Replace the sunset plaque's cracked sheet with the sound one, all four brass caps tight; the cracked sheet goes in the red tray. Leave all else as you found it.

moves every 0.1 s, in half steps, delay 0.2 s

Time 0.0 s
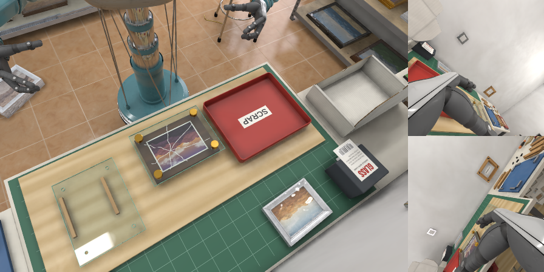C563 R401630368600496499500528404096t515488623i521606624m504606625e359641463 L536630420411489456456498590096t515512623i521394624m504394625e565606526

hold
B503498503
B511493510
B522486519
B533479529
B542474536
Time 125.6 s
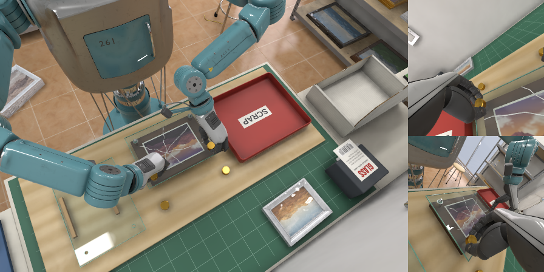C563 R477670309500600500556500583017t516530624i524562625m506562626e406614315 L518671333500600500414500551016t516469624i524437625m506437625e542599395

R498500499499452502500 L499500502500452500500
R497498501
Rt498514496i499493498m500493497 Lt501484495
Rt499516496i499492498m500492497
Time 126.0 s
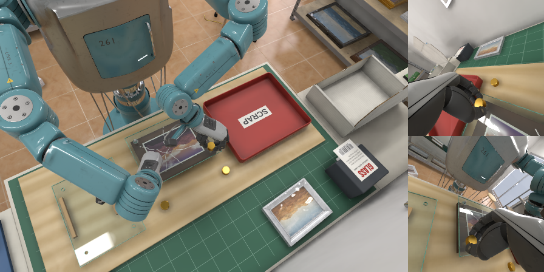C563 R477670309501600501510499599017t515530624i524562625m506562626e420614320 L518671333500600500400500503016t516468624i524437625m506437625e535602389

Rt499514496i499494498m500493497 Lt500487496i498508498m500505498
R500500500500504500500t500505499i500498499m500497499 L502498501500504500500t500495499i499503499m500502499
R501500498500508500500t501500500i500501500m500500499 L503498499500508500500t500501500i500499500m500499500
R501498498500528500500t501499500i500501500m500501500 L503498499500528500500t500501500i500499500m500499500
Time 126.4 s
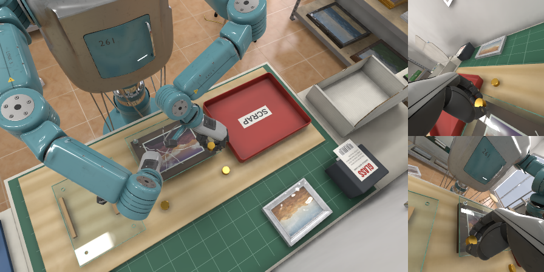C563 R477670309500600500510500599017t514530624i524562625m506562626e420614320 L518671333500600500400500503016t516468624i524437626m506437625e535602389

R500498500500554500500t501498500i499502500m500501500e434494474 L503500499500554500500t500501500i500498500m500498500
R500500500500578500500t500498500i499502500m500502500 L501500498500580500500t500501500i500498500m500497500
R500500500500594500500t500495500i499505500m500506500 L500498500502596501500t499505500i500495500m500495500e556480553
R500498500500600500500t500495500i500507500m500508500 L502500501502604501500t499508499i500494500m500494500
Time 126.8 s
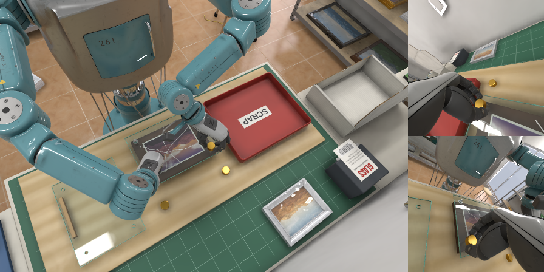C563 R477670308500600500537500593022t515528625i524565626m506564626e408614316 L518671333501600500405501531021t517471625i524435626m506435625e542600394

R502498501500598500500i500505500e408474488 L502500501500606500500t498507499e555484569
R502498501501596498500t500498500m500503500 L502498501500604500500t499503500
R502498501501592498500e451446499 L500498500499600502500
R500498500501582498500m501500499 L500500500501588503500m501499500
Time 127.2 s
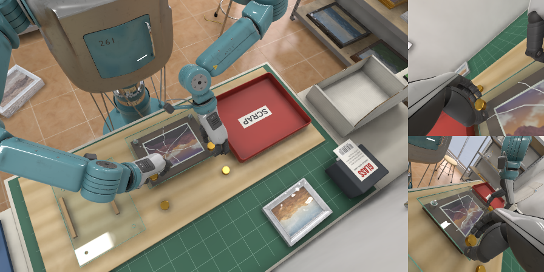C563 R478670308499600499588501547034t515523625i523571626m506572626e389609313 L519671333501600500450500587034t516478624i524429626m506429625e553597407

R500498500501570498500 L501500498502576501500
R499502502501564498500e504446505 L499500497502568501500e502474508
R499500502500562500500 L501498498499564502500
R500498500500562500500 L501496498499560502500
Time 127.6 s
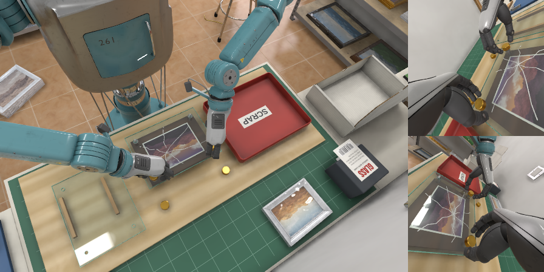C563 R477670308500600500600500493034t515523625i523571626m507572625e386597313 L519671333501600501509499600035t515478625i524428626m507428625e556594414

R501500498500564500500 L501498498500560500500e510540507
R501500498501570498500 L498500499500566500500e513580506
R501500498500578500500 L500502500500572500500
R502500501500588500500e558506502 L502502501500580500500
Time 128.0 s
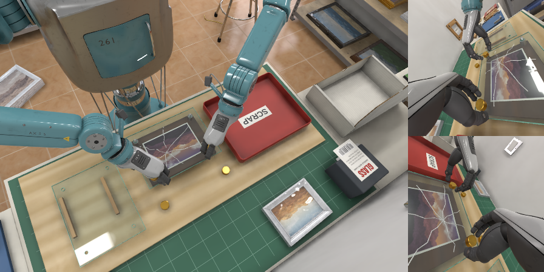C563 R477670309499600500586501450034t515522625i523571626m507572625e389596313 L519670332501600501551499586035t515478625i524428626m507428625e558601414

R502500501500596500500 L499500502500590500500
R500500500500602500500 L499500502500596500500
R500502500500606500500e589510517 L500500500500600500500
R501502503500606500500 L500502500500602500500
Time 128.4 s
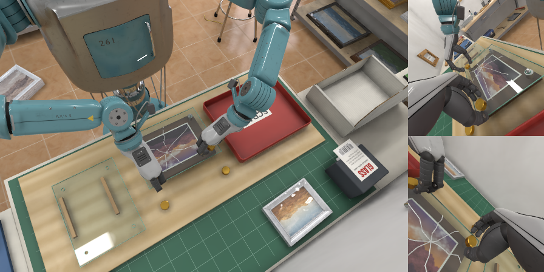C563 R477670309500600501539501408034t515522625i523571626m507572625e402599314 L519670333501600500590499543035t515478625i524428626m507428625e553612407

R502500501499606502500 L501502498500604500500
R501502503501584503500 L500502500501582498500
R499502502499542502500 L500500500501544498500
R499500502500512500500
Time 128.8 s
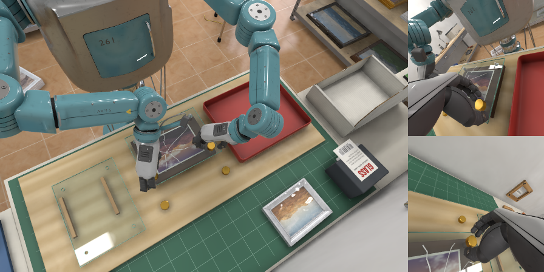C563 R478670309500600500465500406034t515522625i523571626m507572625e419603319 L519671332499600500596501472035t515478625i524428626m507428625e536614390

hold
hold
hold
hold
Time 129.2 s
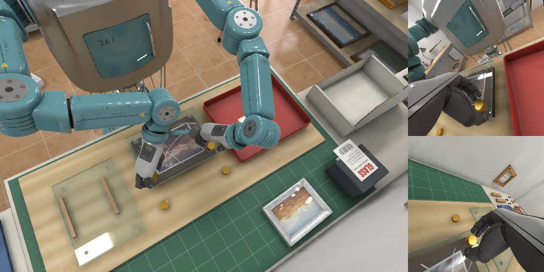C563 R478670309500600500455500411034t515522625i523571626m507572625e420603320 L519671333500600500592500462035t515478625i524428626m507428625e534614388

Rt500506500i501494500m500495500 Lt500494500i499506500m500504501
hold
Ri500494500 Lt500494500i500506500m500505500
Rt500505500i500494500m500495500 Lt500494500i500506500m500506500
Rt500505500i500494500 Li500506500m500506500
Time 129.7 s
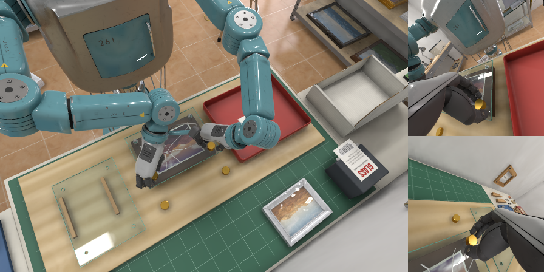C563 R478670309500600500455500411024t515528625i524566626m507567625e420603320 L519671332500600500592500462025t516473625i524434626m507432626e534614388

Ri500499500m500495501 Lt499495500i500504500m500505500
Rt500501499i499497499m499500500 Lt500496499i500503499m500502499
Rt501507498i499494498m499498499 Lt500489497i499505498m499504498
Rt501513496i499491497m499495497 Lt501483494i498508497m499507496
Lt501482494i498509497m499508496
R500500500500486500500t501513496m500495498 L498500499500486500500i498511497m500509496
